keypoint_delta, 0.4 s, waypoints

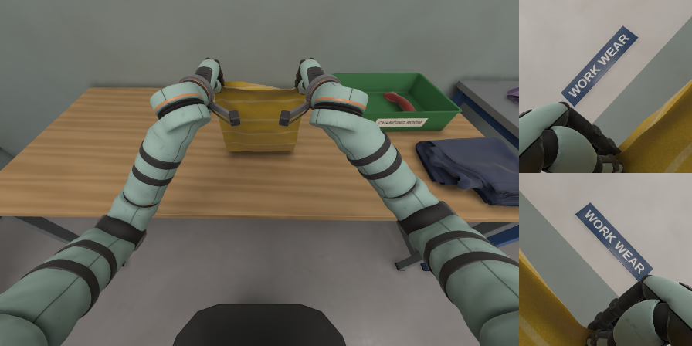R 98 242 462, -5 71 70, -5 -70 71, 0, tips 13 32 105, 18 41 105, 6 41 106. L -98 243 463, 5 71 70, -5 70 -71, 0, tips 12 -33 105, 18 -43 106, 4 -41 104. Base. Head 0 43. Camera 541, 0 78 62, 100 0 0

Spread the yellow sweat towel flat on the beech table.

R499525476501513485501509493t503528486i497482491m498490494 L501524477498512484498515486t503471486i498518491m501507496 B500500500
